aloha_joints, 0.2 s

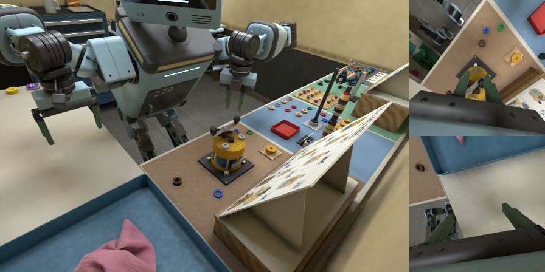R joints 68 128 -22 131 125 -83 20, 295 -439 211, 0 0 -100, 0 -100 0, 110. L joints 145 19 -89 104 -69 93 25, 435 32 197, 0 1 -100, 87 49 0, 33. Torso joints 288. Base. Camera 862 -513 577, -57 55 -61, 66 75 6
[2.539, 0.339, -1.552, 1.823, -1.197, 1.626, 0.442, 0.30, 1.191, 2.231, -0.381, 2.282, 2.174, -1.444, 0.353, 1.00, 0.288, 0.000, 0.000, 0.000]

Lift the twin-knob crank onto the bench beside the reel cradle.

[2.496, 0.209, -1.523, 1.668, -1.248, 1.652, 0.120, 0.30, 1.192, 2.230, -0.381, 2.281, 2.175, -1.444, 0.353, 1.00, 0.288, 0.000, 0.000, 0.000]
